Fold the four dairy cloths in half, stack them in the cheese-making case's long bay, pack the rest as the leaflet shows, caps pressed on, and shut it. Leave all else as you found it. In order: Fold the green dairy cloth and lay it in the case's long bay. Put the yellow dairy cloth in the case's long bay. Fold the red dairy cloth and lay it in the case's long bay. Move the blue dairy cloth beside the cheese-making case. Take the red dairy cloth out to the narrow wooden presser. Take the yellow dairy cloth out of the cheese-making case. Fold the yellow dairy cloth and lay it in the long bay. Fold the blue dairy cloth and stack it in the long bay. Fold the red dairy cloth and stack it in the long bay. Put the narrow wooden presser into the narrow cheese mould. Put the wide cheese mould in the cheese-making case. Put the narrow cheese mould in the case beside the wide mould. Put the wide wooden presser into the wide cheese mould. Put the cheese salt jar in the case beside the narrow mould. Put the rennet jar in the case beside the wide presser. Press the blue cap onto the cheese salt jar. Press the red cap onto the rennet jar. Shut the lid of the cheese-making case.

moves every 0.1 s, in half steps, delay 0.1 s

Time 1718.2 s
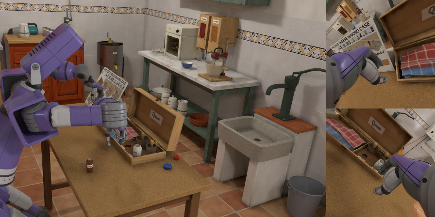C520 R454682616499600500578501563052t515513624i523580625m507581625r490541566e462612533 L411672731500600500441500419036t515479624i521428626m504428626r488427621e319626707

B446499501
B451499501
B462499501
B478500500
hold
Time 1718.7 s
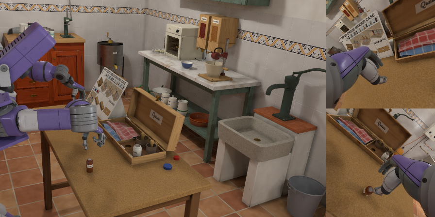C520 R430681602500600500578500563052t515513624i523580625m507581625r490541566e440612520 L386671717501600500441501419036t515479624i521428626m504428626r488427621e296626694

hold
hold
hold
hold
hold
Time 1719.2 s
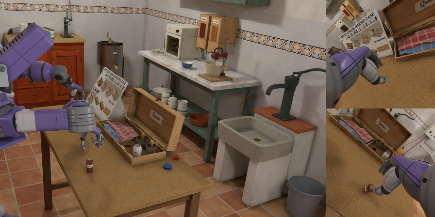C520 R430682602500600500578500563052t515513624i523580625m507581625r490541566e438612519 L386672717500600500441500419036t515479624i521428626m504428626r488427621e295626693

hold
R499510498t500502500i500498500m500498500
R496522495t501504499
R497538490t501513499i500494500m499494499r500500498
R497550490t500502500i500499500m500498500r500499500
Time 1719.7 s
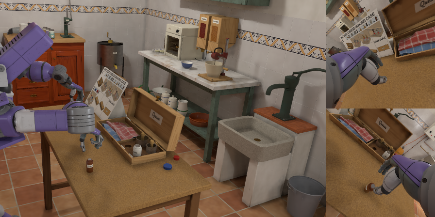C520 R429684602500600500578500563049t515515624i523579625m507579625r490541566e439613519 L385672716500600500441500419036t515479624i521428626m504428626r488427621e295626693

R498556492t500498500r500500501
R499556496r500500501e505532509
R499556498t500497500m500501500e504528513
R500552500
R498538501
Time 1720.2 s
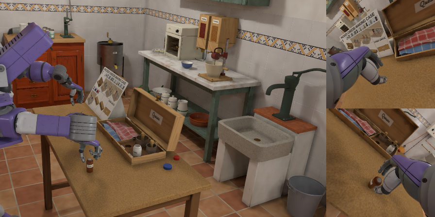C520 R429698600500600500578500563046t515516624i523578625m507577625r490540566e440622520 L385672716500600500441500419036t515479624i521428626m504428626r488427621e295626693

R500524500
R500512500
hold
hold
hold
